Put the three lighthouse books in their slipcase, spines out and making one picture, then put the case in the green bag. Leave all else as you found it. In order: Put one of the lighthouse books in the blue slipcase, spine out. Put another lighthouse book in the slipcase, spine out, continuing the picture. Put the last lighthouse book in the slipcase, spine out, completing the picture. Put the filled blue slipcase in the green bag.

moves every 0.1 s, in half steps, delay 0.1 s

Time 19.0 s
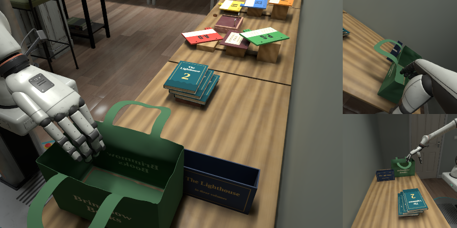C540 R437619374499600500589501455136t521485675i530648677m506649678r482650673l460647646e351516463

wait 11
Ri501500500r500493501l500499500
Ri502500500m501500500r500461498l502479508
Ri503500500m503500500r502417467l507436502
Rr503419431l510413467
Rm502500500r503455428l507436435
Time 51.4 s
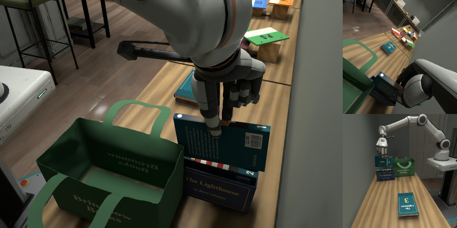C540 R522592353512599490535505593011t521553675i533586678m509586677r486561580l469559572e417507375

hold
hold
hold
R498496504
R497496505
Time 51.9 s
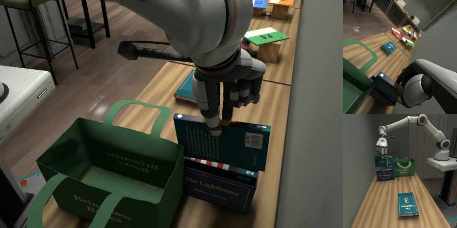C540 R522592353512599490535505593011t521553675i533586678m509586677r486561580l469559572e418507375

hold
Rt502525490
hold
hold
hold
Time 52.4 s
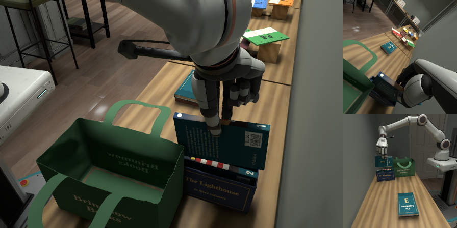C540 R522592354512599490535505593011t521553675i533586678m509586677r486561580l469559572e418507376

R497502500
R496506498498500501500
R496508498
R497508500
R496508498
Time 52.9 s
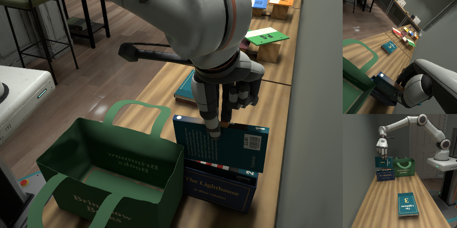C540 R522593354511599489535506593011t521553675i533586678m509586677r486561580l469559572e418507375

R496508498498500501500
R496506498
R496508501
R494508500498500501500
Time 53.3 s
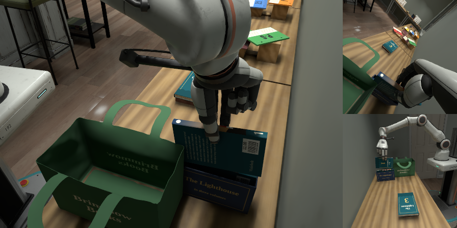C540 R521596353510599489535507593011t521553675i533586678m509586677r486561580l469559572e418508375

R496506498
R497506503504500499500
R498504504507500496500
R498504504
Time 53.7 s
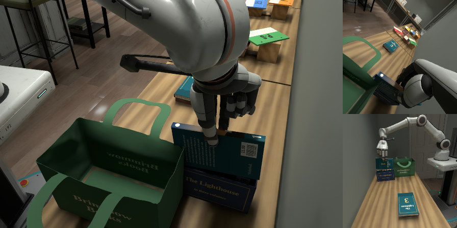C540 R521598353509599490535506593011t521553675i533585677m509586677r486561580l469559572e419509375

R498506504
R497508503
R494506502
R490502504
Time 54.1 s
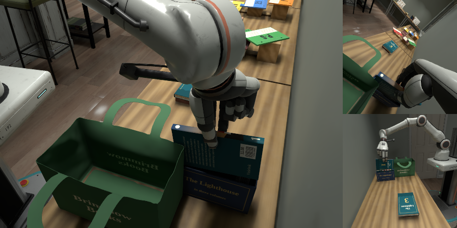C540 R521601354510599491535504594011t521553675i533585677m509586677r486561580l469559572e419509374

R488500505
R490502504
R496504501501500502500
R500506500501500504500
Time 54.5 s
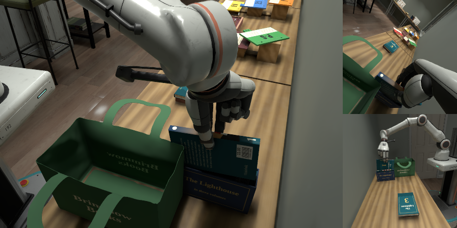C540 R519602355511599491535504593011t521553675i533585677m509586677r486561580l469559572e418508375

R503508500500500506500
R504508502500500506500t502524491i498482493
R504508502500500506500
R506506500500500506500
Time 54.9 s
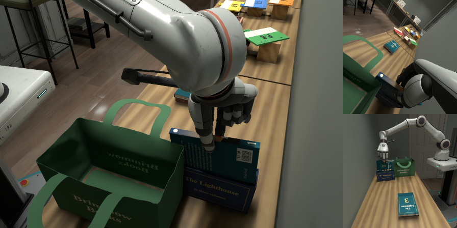C540 R520604354507599491535506593011t521553675i533585677m509585677r486561580l469559572e420511374

R506504500500500506500
R506504498500500506500
R506504498500500506500
R504504499500498506500
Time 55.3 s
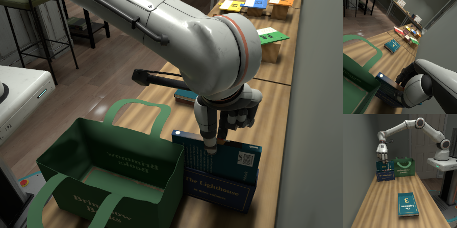C540 R522606354502600491535508593011t521553675i534585677m509585677r486561580l469559572e424515373

hold
R498496501500500500500
R498494501
hold
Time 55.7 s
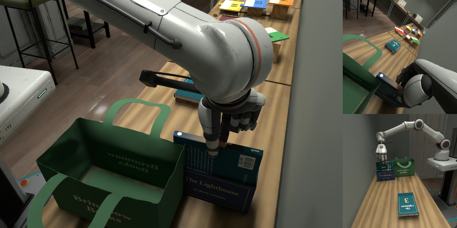C540 R522607354500600491534509594011t521553675i534585677m509585677r486561580l469559572e426517373

hold
R501510502497500503500
R504526502494500505500
R504542505495500504500
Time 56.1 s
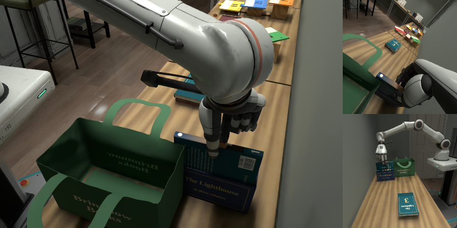C540 R523609354498599490534510593011t521553675i534585677m509585677r486561580l469559572e426518373

R500548503
R497546500
R497542500t502519493i497487495m499487494
R499526498499500498500t500506498i499496499m500496498
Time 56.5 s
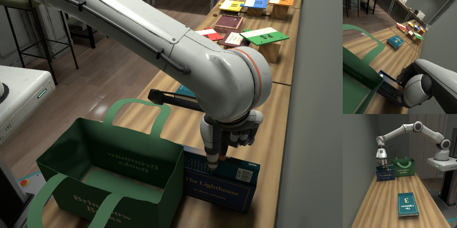C540 R523620354497599488534512593011t521553675i534585677m509585677r486561580l469559572e429522373

Rt500499500i500501500m500501500
R497498500t500499500
Rt500499500i500502500m500502500
hold
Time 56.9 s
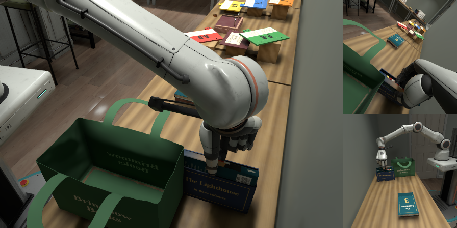C540 R523622354497599488534512593015t521550676i534586677m509587677r486561580l469559572e429523372

hold
Rm500499500
Ri501501500
hold
R497500500i501502500
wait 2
R496480501t500498500i500504501m500502500
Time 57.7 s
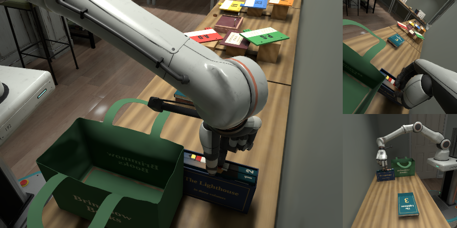C540 R523622354497599488534512593016t521550675i535587677m509587677r486561580l469559572e429523372

R498464504500502500500t500497500
R508456515500508500500t500493500i499503500m500504500r500498506l500499502
R518466527503514500500t500493501m500504501r500498505l501497508
R529484546506524498500i499501500r500496506l501498505
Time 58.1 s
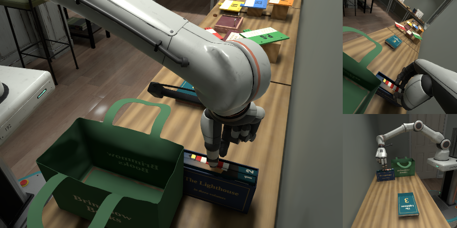C540 R524615356497599488538512592024t521545675i534591677m509590677r486560583l468558573e428520373

R536500562506532495500t500497501m500502501r500498507l501498508
R533508572508534493500r500499507l501499506
R530508574508534493500t501499500
R523508578509534492500r500500503
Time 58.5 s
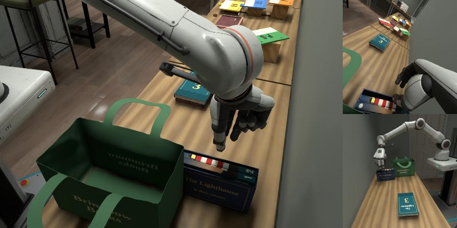C540 R532616370497600494559507581030t521541677i534592678m509592678r486557591l470555583e428516379

R517510583509534489500l500500501
R511516589508536488500
R506518595508536488500
R503520601505534488500
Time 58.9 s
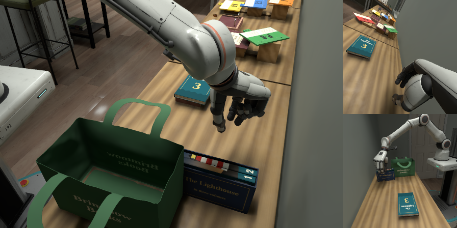C540 R537619388502600500578498563030t521541676i534592678m509592678r486557593l469555584e424509387

R502522602504534486500l501500500
R503526604502534487500
R507526600501536489500
R515524593499536490500
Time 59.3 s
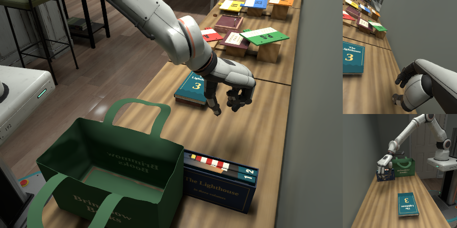C540 R539624410510599501591490541030t521540676i534592678m509592678r486557593l470555584e420503398

R518522588499534493500
R515516566499526496500
R510510545500518497500
R509504532500514497500
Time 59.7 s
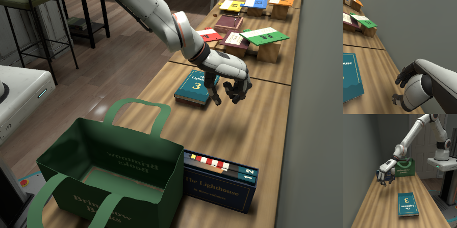C540 R542629426514599498597487519030t522540676i534592678m509592678r486557593l470555584e422504409

R509504532499514498500
R511504533499514498500
R514506546501522502500
R518512566503530503500
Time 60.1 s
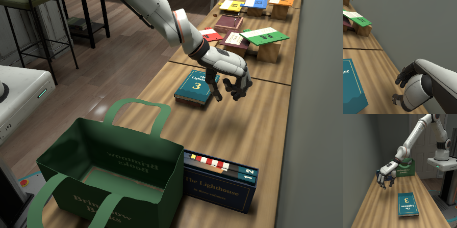C540 R545631433515599496599486508030t521540676i534592678m509592678r486557593l470555584e423506415

R516518585502536506500
R512516590504536507500
R509510583504536507500
R506508580505534509500
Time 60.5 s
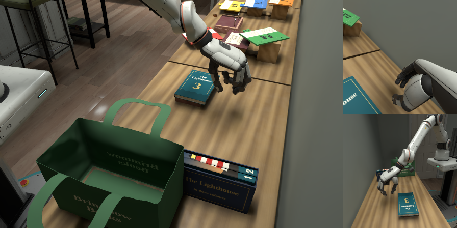C540 R548635450508600496598491482030t522540676i534592678m509592678r486557593l470555584e427513426

R504508565504528507500
R506508543504522505500
R503504521503512503500
hold
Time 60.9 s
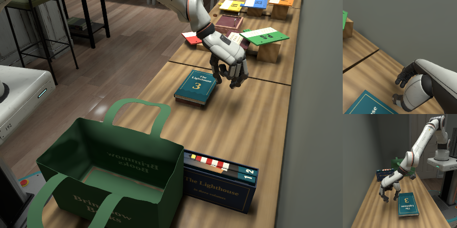C540 R549637463503600498593497462030t522540676i534592678m509592678r486557593l470555584e431522435

R499496498
hold
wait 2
R497496497
R499496496
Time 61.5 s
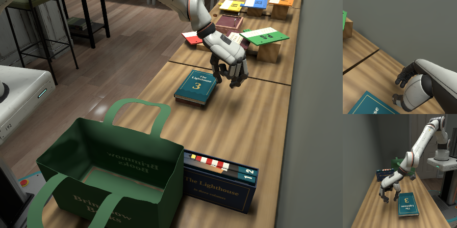C540 R550637463502600498593497462030t522540676i534592678m509592678r486557593l470555584e432523436

R499496496
hold
hold
R499516496500504500500
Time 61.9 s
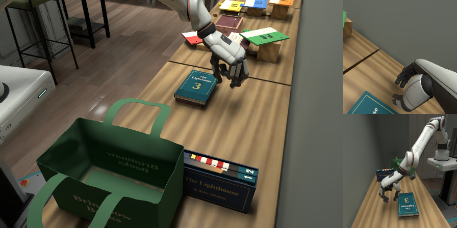C540 R550637463502600498593497462030t522540676i534592678m509592678r486557593l470555584e432523436

R501534492500506500500
R498546491500506500500
R493538495
R481524503
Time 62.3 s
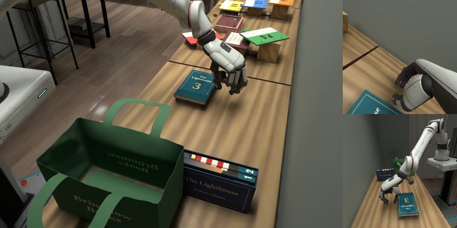C540 R550644462502600498591498459030t522540676i534592678m509592678r486557593l470555584e434527437

R474508510
R468498512
R468498512
R468496512t499498501
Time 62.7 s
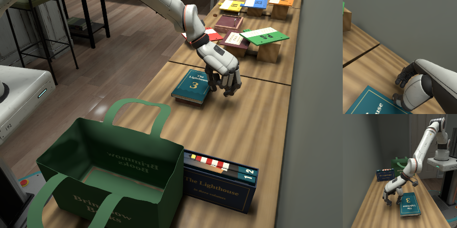C540 R545646464503600498591497459029t522542676i534592678m509592678r486557593l470555584e432526438

R472494511500502500500
R481478506t499497501
R487462503499500498500
R465448512495500488500t500499500
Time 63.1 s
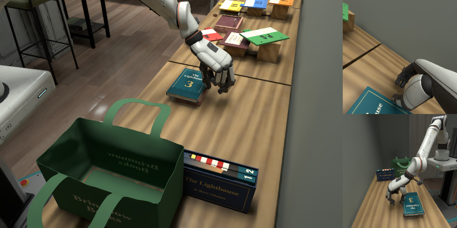C540 R540644466503600498591496458031t521540677i534592678m509592678r486557593l470555584e429522439

R436446527491500481500
R414460535488500474500
R408478538484500469500t500501500
R409494539484500469500
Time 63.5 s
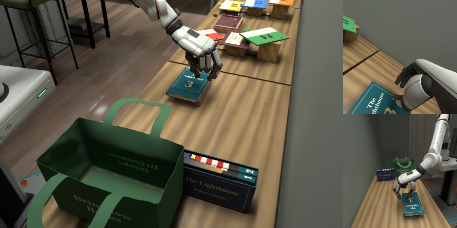C540 R527634472519598491589479459031t521540677i534592678m509592678r486557593l470555584e419511442

R411498541485500468500
R411504538485500468500
R411508538482500468500
R409516539484502469500
